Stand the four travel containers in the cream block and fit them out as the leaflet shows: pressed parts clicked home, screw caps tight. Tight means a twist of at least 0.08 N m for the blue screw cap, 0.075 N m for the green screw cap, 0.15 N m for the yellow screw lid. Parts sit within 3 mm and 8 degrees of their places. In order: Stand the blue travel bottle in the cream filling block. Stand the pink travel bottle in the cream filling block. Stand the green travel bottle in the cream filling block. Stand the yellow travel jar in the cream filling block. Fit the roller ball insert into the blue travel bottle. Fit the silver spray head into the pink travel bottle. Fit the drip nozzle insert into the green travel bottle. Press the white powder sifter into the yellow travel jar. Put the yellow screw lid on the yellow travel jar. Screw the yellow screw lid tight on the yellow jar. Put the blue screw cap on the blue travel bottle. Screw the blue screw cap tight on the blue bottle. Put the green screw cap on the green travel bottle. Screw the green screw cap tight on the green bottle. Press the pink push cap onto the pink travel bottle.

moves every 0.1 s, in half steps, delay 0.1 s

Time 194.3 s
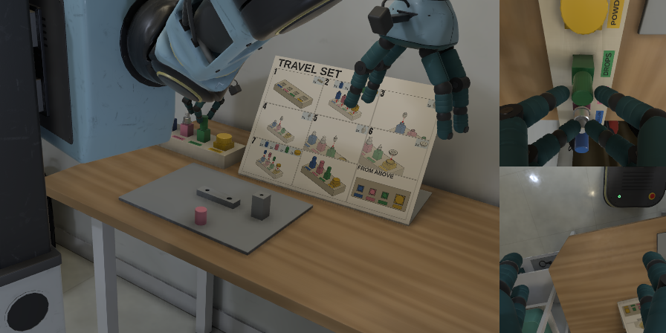C524 R551552418500600500432500573112t519434631i519566631m481566631r481434631e506506356 L477619601476596517442500419023t519519630i519480631m481489628r481511628e419547569

Lm500493503r500507503
Lm500495502r500505502
Lt499501500
hold
L497498501500496500500
L496494498500482500500m500499500
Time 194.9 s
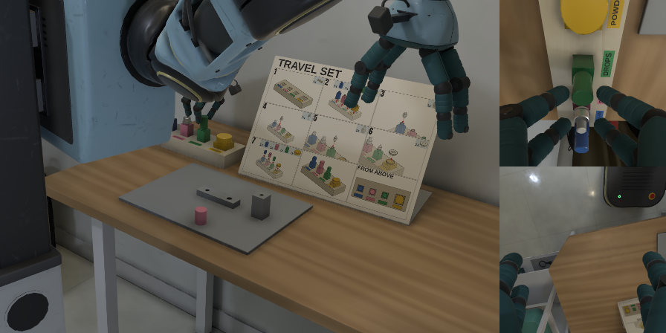C524 R551552418500600500432500573112t519434631i519566631m481566631r481434631e506506356 L477619601476596517442500419025t518521631i519480631m481480631r481520631e419547569

L496490495500460500500r500501500
L496484491500426500500e525496495
L495484488500394500500e529496492
L497486485500376500500
L499492484500370500500
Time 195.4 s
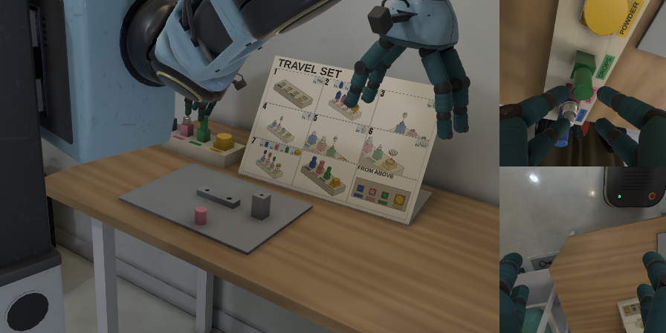C524 R551552418500600500432500573112t519434631i519566631m481566631r481434631e506506356 L476617600471596504486500401025t518521631i519480631m481479631r481521631e424547568

L501496485500368500500
L503498486500368500500
L505498487500368500500
L508500488500368500500
L511498492500368500500
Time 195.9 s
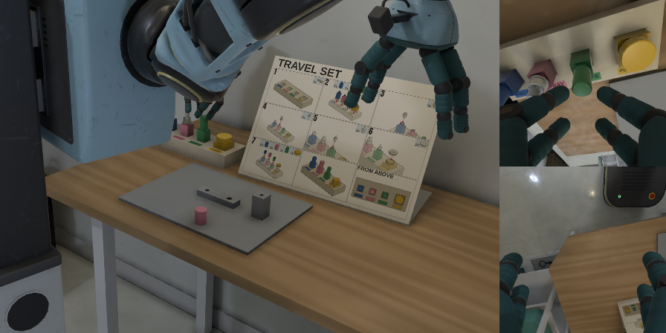C524 R551552418500600500432500573112t519434631i519566631m481566631r481434631e506506356 L477617596479596480569500427025t518521631i519480631m481479631r481521631e425549567

L512500495500368500500
L513498497500368500500
L512498499500366500500
L513498502500366500500
L512498504498368499500
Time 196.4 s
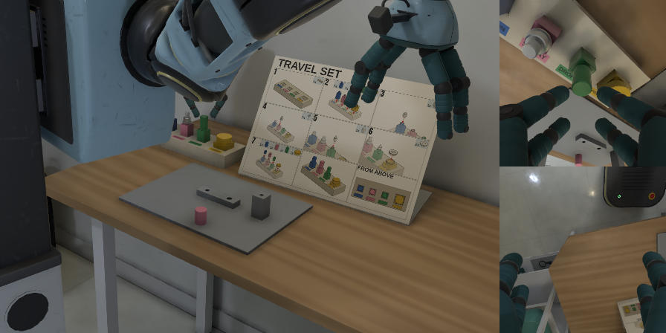C524 R551552418500600500432500573112t519434631i519566631m481566631r481434631e506506356 L481616595508596472596500528025t518521631i519479631m481479631r481521631e412550569

L510500507499368497500
L508500511499368497500
L505502512500366500500
L503504513498366499500e464488500
L500508513500366500500
